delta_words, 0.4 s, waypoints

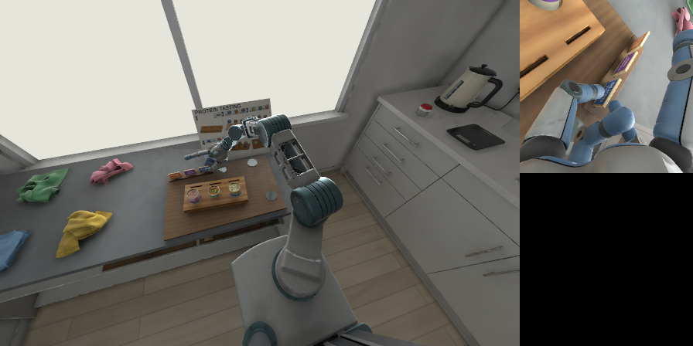R -280 706 592, -68 71 -19, -28 0 96, 17, tips 0 -18 158, 116 0 144, 0 18 158, 23 0 99. Base. Camera 765, 0 79 61, 100 0 0

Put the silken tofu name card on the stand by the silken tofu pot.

R right 0 cw 1 close 14t500508500i500500500m500494500r500500501 B500500500
